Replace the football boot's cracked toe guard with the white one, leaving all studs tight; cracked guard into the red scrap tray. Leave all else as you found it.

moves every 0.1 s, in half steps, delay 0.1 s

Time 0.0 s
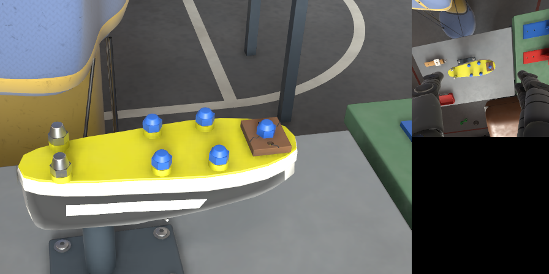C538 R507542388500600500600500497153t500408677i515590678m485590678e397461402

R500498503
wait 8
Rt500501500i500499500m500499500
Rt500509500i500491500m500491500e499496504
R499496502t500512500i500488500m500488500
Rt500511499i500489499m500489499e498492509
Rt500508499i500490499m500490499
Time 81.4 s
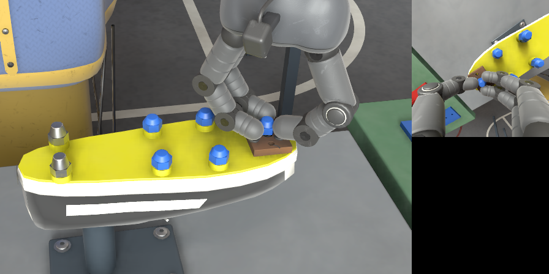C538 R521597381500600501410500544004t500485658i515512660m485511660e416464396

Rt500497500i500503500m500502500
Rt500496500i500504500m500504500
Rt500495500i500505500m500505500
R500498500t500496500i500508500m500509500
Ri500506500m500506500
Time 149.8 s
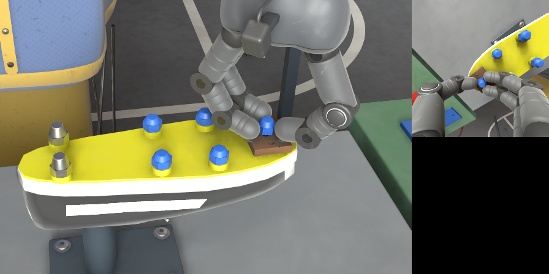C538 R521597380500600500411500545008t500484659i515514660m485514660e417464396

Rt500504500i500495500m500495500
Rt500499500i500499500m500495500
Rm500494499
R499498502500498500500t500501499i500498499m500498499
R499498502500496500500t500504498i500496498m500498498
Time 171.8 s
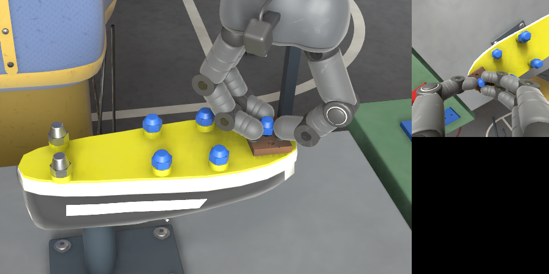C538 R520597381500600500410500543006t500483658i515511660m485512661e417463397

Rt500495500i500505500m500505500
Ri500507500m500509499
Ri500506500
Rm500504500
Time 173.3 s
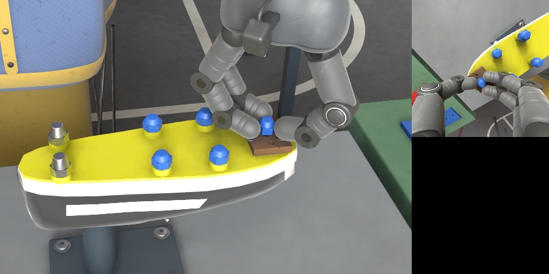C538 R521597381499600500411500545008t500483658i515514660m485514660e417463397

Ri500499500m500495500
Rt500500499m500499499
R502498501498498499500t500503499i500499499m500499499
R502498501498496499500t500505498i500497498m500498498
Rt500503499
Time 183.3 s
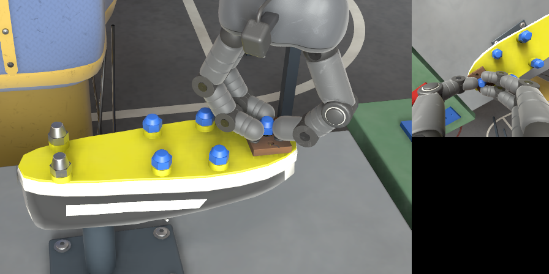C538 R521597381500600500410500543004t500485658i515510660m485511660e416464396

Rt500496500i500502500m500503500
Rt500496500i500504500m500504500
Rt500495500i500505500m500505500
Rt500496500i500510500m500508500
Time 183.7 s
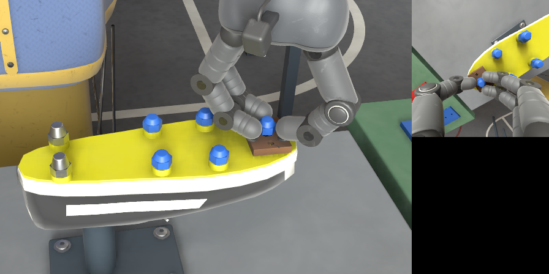C538 R520597381500600500410500543011t500480658i515513660m485514661e416463396

Rt500498500i500507500m500506500
Ri500504500
hold
hold
R500500500500502500500
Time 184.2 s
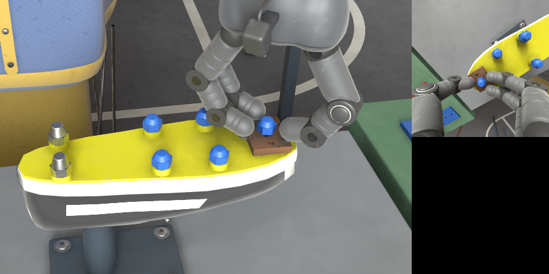C538 R520597381500600500410500543021t500477658i515521660m485521661e416463396

R500500500500504500500t500506500i500496500m500495499
R500498500499504502500i500495500m500494499
Rt500506500i500495500
R500498503500502500500t500504500i500495500m500495500
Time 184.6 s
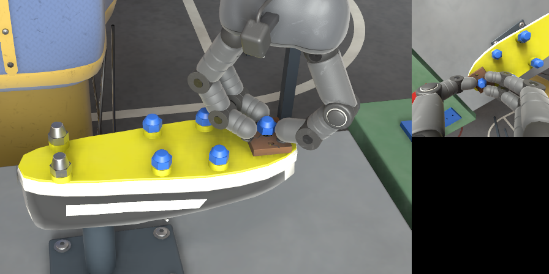C538 R520597380500600500411500545012t500482659i515517660m485517660e417464396

Ri500495500m500495500
Rt500498500i500495500m500495500
Ri500495500m500495500
Ri500495500m500494500
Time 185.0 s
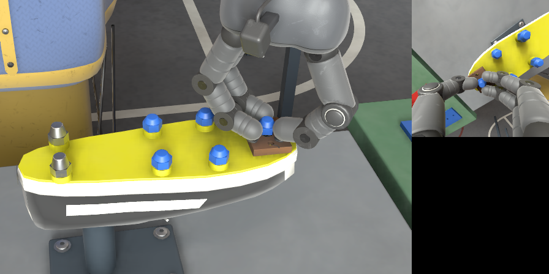C538 R520597380500600500411500546006t500483659i515512660m485513661e417464396

R500498503500498500500i500500499m500494499
R502498501500496500500t500502499i500499499m500499498
R502500501500496500500t500504498i500498498m500498497
R502498501500496500500t500505498
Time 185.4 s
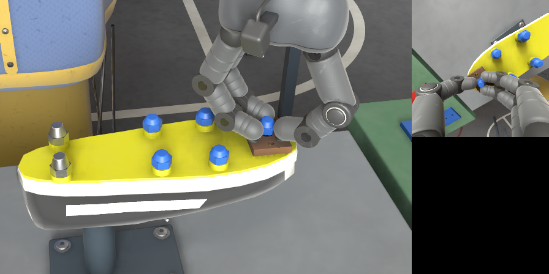C538 R520597381500600500410500544005t500483658i515510660m485511660e417464396

Rt500502499i500500499m500500499
Rt500497500i500506500m500505500
Rt500494501i500510500m500508500
R499498502t500494501i500510501m500508500
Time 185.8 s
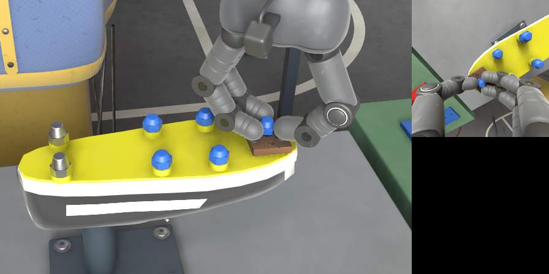C538 R521597381500600500410500543008t500483658i515513660m485514660e417464396

Rm500506500
Ri500502500m500503500
Rm500501500
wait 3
R500498503498502499500
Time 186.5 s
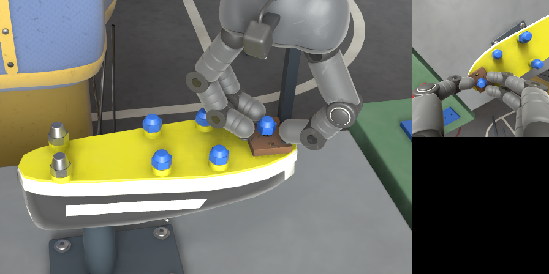C538 R520597380500600500410500543021t500478659i515520660m485521660e417464396

R500498503498504499500t500505500i500496500m500496500
R500498503500504500500i500495500m500495500
Rt500505500i500495500m500495500
Rt500504500i500495500m500495500
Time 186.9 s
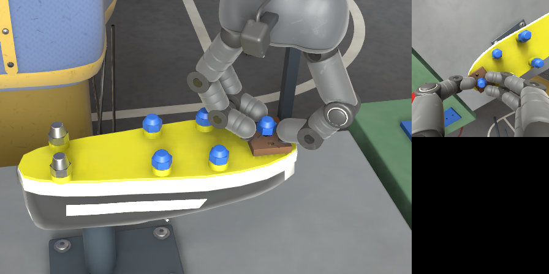C538 R521597381500600500411500545013t500482659i515517660m485517660e416464396

Rt500503500i500495500m500495500
Rt500503500i500495500m500495500
Rt500498500i500495500m500495500
Ri500501500m500495500
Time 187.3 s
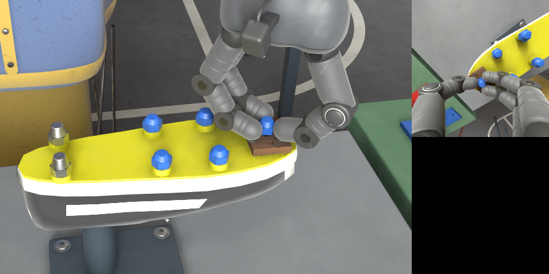C538 R521597381500600500411500545006t500485659i515512660m485513660e417464396

Rt500500499i500499499m500497499
R502498501500498500500t500503499i500498499
R502498501500496500500t500505498i500496499m500497498
hold
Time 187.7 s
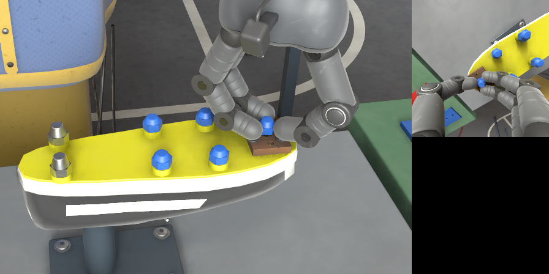C538 R521597381500600500411500545006t500484659i515511660m485511661e416464396

R500498503500498500500t500500499i500499499m500499499
Rt500498500i500502500m500501500
Rt500496500i500503500m500502500
Rt500495500i500504500m500504500
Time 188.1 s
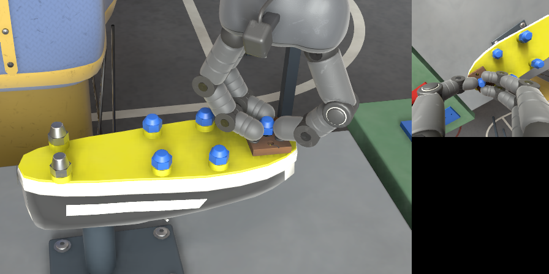C538 R521597381500600500410500543006t500484658i515511660m485512661e416464396

Rt500495500i500505500m500505500
R499498502t500496500i500509500m500509500
Rt500498500i500506500m500506500
hold
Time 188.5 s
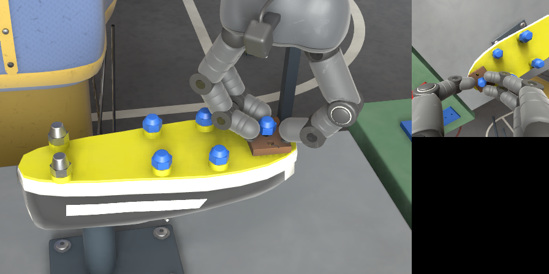C538 R521597381500600500410500543019t500478658i515519660m485519661e416464396

hold
hold
R499498502500502500500t500501500
R499498502500504500500t500506500i500495500m500495499
R499498502500504500500m500494499
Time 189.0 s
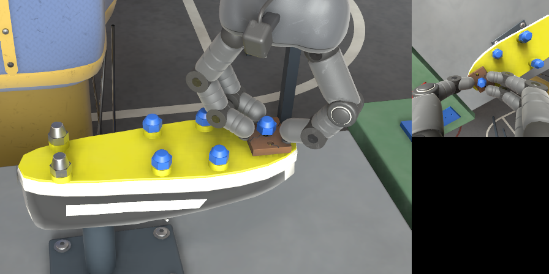C538 R520597381500600500410500544021t500478658i515521660m485521661e416464396

Ri500495500
Rt500503500i500495500m500495500
Rt500503500i500495500m500495500
Rt500499500i500495500m500495500
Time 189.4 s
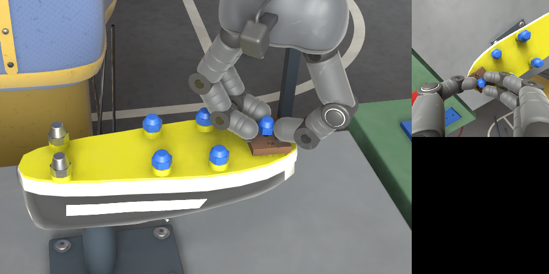C538 R520597380500600500411500545009t500483659i515514660m485514660e416464396

R500498503t500498500i500495500m500495500
Ri500495500m500495500
Rt500501499i500499499m500499499
R502498501500498500500t500503498i500499498m500499498
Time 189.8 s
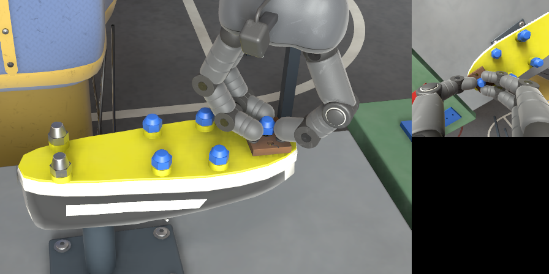C538 R520597381500600500411500545006t500482659i515510661m485511661e416464396

R502498501499496502500t500505498i500498498m500497498
Rm500497498
R502496501500498500500t500500501i500499500m500499500
Rt500497501i500501501m500501501
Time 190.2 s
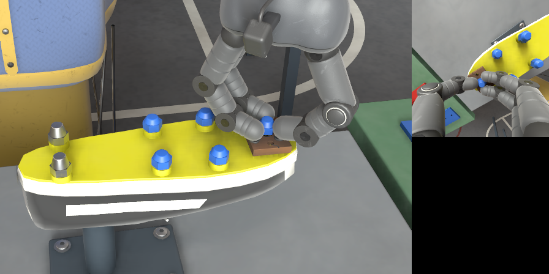C538 R521597381500600500410500544004t500484658i515510660m485511660e417464397

R499498502t500496500i500502500m500502500
Rt500495500i500503500m500503500
Rt500495500i500505500m500505500
Rt500496500i500510500m500509500
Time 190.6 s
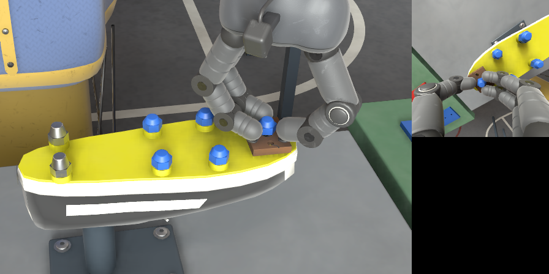C538 R521597381500600500410500543011t500480658i515513661m485514661e417464396

Rt500499500i500507499m500508499
Rm500504499
Ri500501500
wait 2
R500498503498502499500
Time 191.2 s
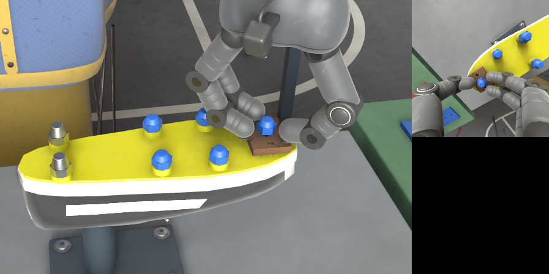C538 R520597381500600500410500543021t500478658i515521660m485521660e417464396

R500498503498504499500t500505500i500496500m500496500
R500498503500504500500i500495500m500495500
Rt500505500i500495500
R500498503500502500500t500503500i500495500m500495500
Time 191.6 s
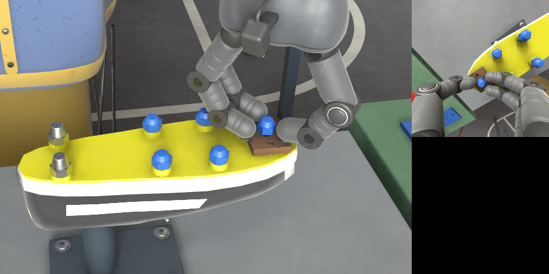C538 R521597381500600500411500545013t500482658i515517660m485518660e416464396

Rt500503500i500495500m500495500
Rt500503500i500495500m500495500
Rt500499500i500495500m500495500
Ri500500499m500495500
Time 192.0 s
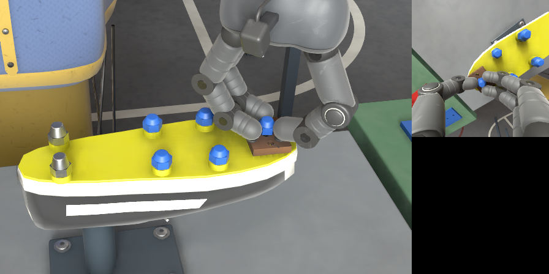C538 R521597381500600500411500546005t500484659i515512661m485512660e416464396

R499498502500498500500m500495500
R500498500500496500500t500502499i500498499m500500499
R502498501500496500500t500504498i500496499m500499498
Rt500505498i500495499m500498498
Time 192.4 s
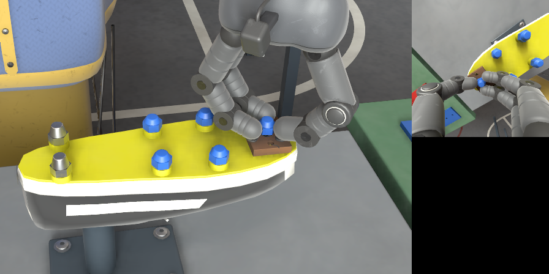C538 R520597381500600500410500544005t500483659i515512660m485511661e416464396

R499498502500498500500t500501499i500499499m500500499
Rt500497500i500505500m500505500
Rt500494500i500509500m500509500
Rt500494500i500510500m500509500
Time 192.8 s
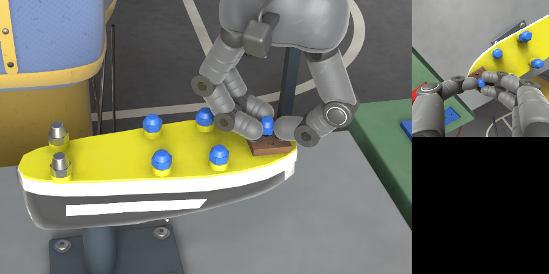C538 R521597381500600500410500543008t500483658i515513660m485513660e416464396

Ri500506500
hold
hold
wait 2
R502498501500502500500e506500505
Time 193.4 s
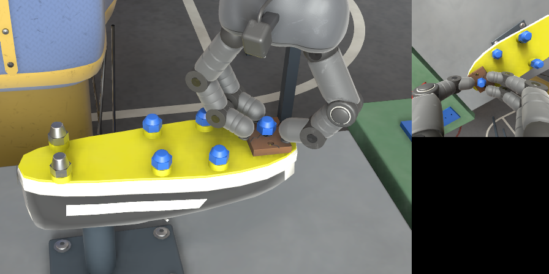C538 R520597381500600500410500543021t500478658i515521660m485521660e416464396

R502498501500504500500t500505500i500496500m500496500e505500504
R500498503500504500500t500506500i500495500m500495500e504502498
Ri500495500m500495500e501504496
Rt500503500i500495500m500495500
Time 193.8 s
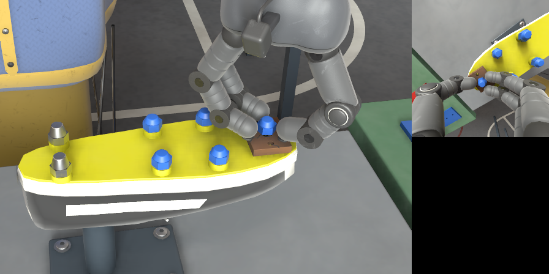C538 R521597381500600500411500545012t500483658i515516660m485517660e417463397

Rt500503500i500495500m500495500
Ri500495500m500495500
Rt500499500i500495500m500495500
Ri500501500m500495500
Rt500499500i500499500m500498500
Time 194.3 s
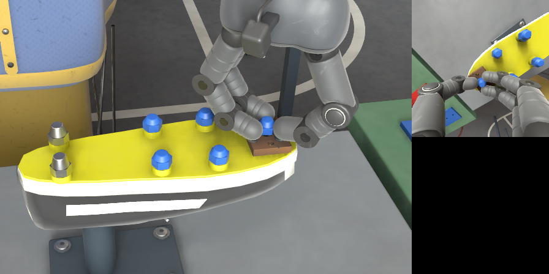C538 R521597381500600500411500545006t500484659i515512661m485511661e417463397

R502498501500498500500t500503499i500498499m500499499
R502498501499496502500t500505498i500496498m500498498
Rt500504498
R500498503500498500500t500500499i500500499m500500499
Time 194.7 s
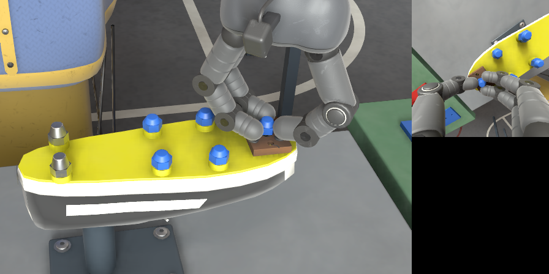C538 R521597381500600500410500544004t500485658i515511660m485511660e417463397

Rt500496500i500505499m500506499
Rt500494501i500509500m500509500
Rt500494501m500509500
hold
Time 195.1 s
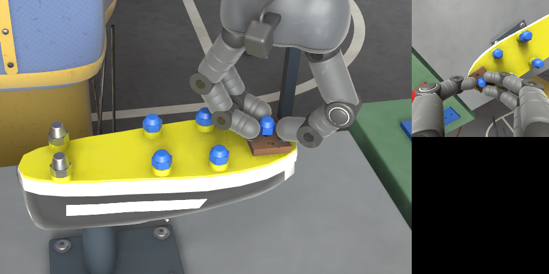C538 R521597381500600500410500543014t500481658i515517660m485517660e417463397

Rm500502500
hold
R500498500
hold
hold
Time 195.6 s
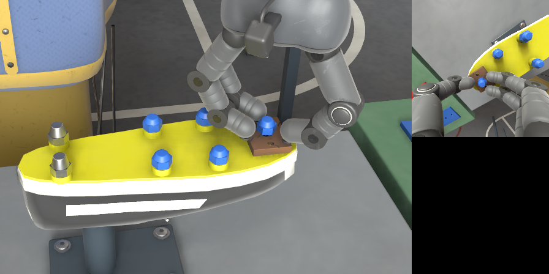C538 R521597380500600500410500543021t500478659i515520660m485521660e417463397

R499498502498502499500
R499498502498504499500t500506500i500496500m500496500
R499498502500504500500i500495500m500495500
Rt500506500i500495500m500495500
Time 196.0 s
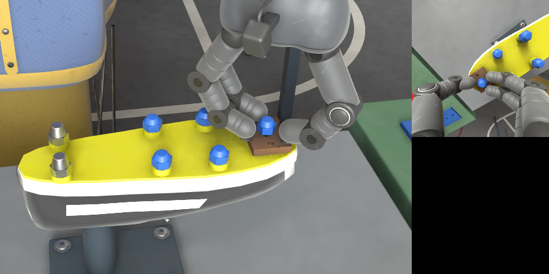C538 R521597380500600500411500545014t500482659i515518660m485518660e417463397

R499498502t500504500i500495500m500495500
Rt500503500i500495500m500495500
Rt500498500i500495500m500495500
Ri500495500m500495500
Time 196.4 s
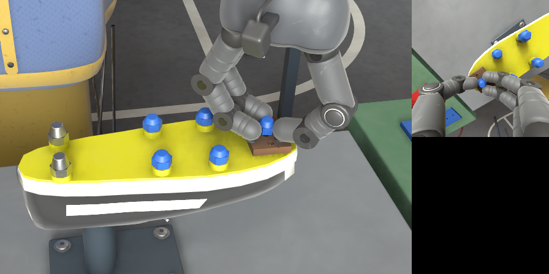C538 R521597380500600500411500545006t500485659i515513660m485514660e417463397

Ri500495499m500494499
Ri500500499m500494499
R502498501500498500500t500502499i500499499m500498499
R502498501500496500500t500504498i500498499m500498498
R502498501500496500500t500505498i500497499m500497498
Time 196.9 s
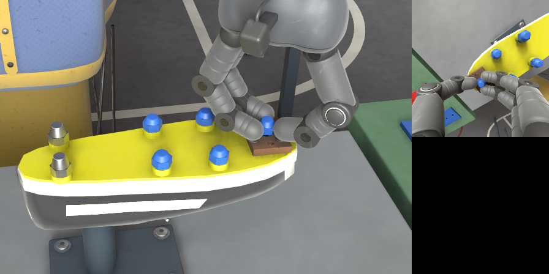C538 R520597381500600500410500544005t500483659i515510660m485511661e417463397

Rt500502499i500500499m500500498
Rt500497500i500506500m500505499
Rt500494500i500510500m500508499
Rt500494500i500510500m500508500
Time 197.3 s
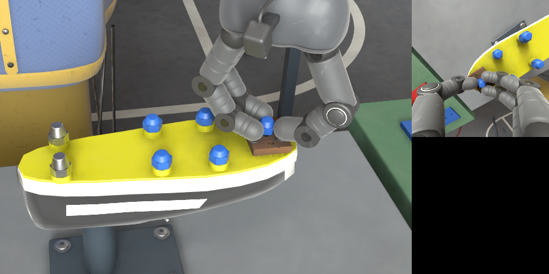C538 R521597380500600500410500543008t500483658i515513660m485514660e417463397

hold
Ri500503500
hold
hold
Rm500499500
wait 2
R499498502500502500500
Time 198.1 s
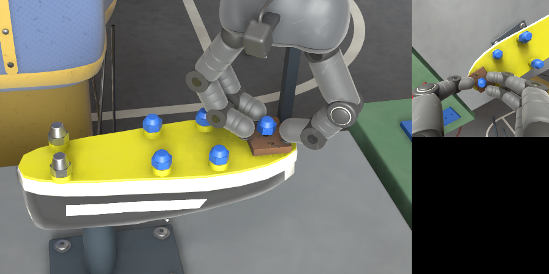C538 R521597380500600500410500543021t500478658i515521660m485520660e417463397

R500498503500504500500t500504500i500496500m500496500
R500498503500504500500t500505500i500495500m500495500
Rm500495500
Rt500503500i500495500m500495500
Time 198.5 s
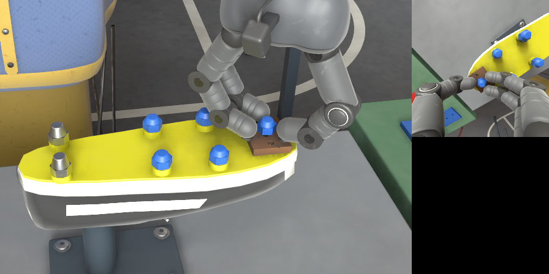C538 R521597381500600500411500545012t500482658i515517660m485516660e417463397

Rt500503500i500495500m500495500
Rt500503500i500495500m500495500
Rt500504500i500495500m500495500
Rt500499500i500499500m500494500
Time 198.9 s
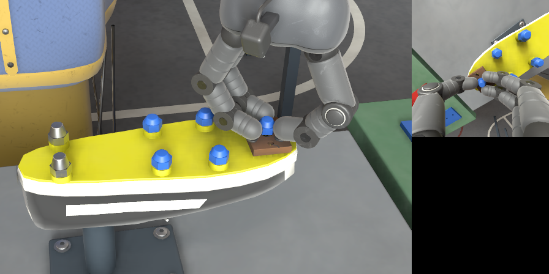C538 R521597381500600500411500545005t500485659i515512660m485512661e417463397

Rt500500499m500499499
R499498502500498500500t500502498i500498499m500498498
R499498502500496500500t500505497i500497498m500497497
Rt500503499i500498499m500498499
Rt500501500i500500499m500499500
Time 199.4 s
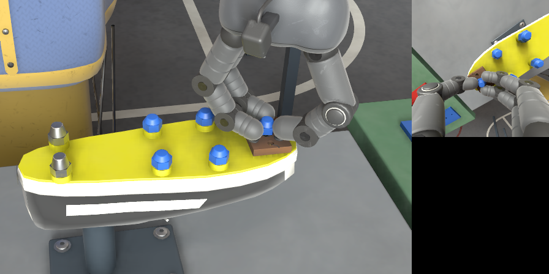C538 R521597381500600500410500544004t500485658i515511660m485511660e416463397

R500498503498498499500t500498501i500502501m500501501
Rt500497500i500503500m500503500
R499498502t500495500i500504500m500504500
Rt500495500i500505500m500505500
